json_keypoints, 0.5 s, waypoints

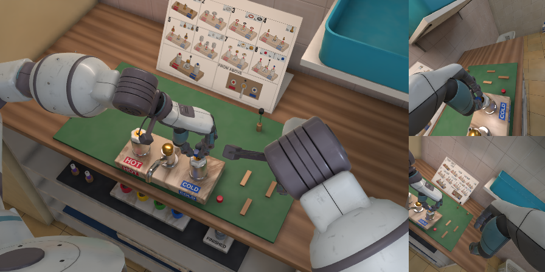R 620 -53 366, 1 0 -100, 88 47 0, 42, tips 21 27 153, 30 89 155, 5 90 155. L 617 219 148, 0 -1 -100, -89 45 0, 6, tips 22 -44 153, 34 -70 154, 9 -71 154. Base. Camera 237 -276 1043, 38 46 -80, 76 -65 -1
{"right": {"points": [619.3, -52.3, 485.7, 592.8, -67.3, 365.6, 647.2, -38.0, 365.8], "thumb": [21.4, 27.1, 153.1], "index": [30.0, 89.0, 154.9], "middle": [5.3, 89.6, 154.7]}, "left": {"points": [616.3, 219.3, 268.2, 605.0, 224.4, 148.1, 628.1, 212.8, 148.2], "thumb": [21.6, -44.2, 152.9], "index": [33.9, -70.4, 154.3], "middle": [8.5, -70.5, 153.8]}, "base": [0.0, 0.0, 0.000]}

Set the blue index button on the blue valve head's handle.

{"right": {"points": [619.1, -52.2, 485.9, 592.5, -67.3, 365.8, 647.1, -37.9, 366.0], "thumb": [22.0, 26.9, 153.2]}, "left": {"points": [616.7, 215.2, 263.7, 608.0, 219.2, 143.6, 625.8, 210.2, 143.7], "thumb": [22.8, -59.3, 147.9], "index": [31.8, -63.5, 152.1], "middle": [8.8, -64.4, 151.7]}, "base": [0.1, 0.0, 0.000]}
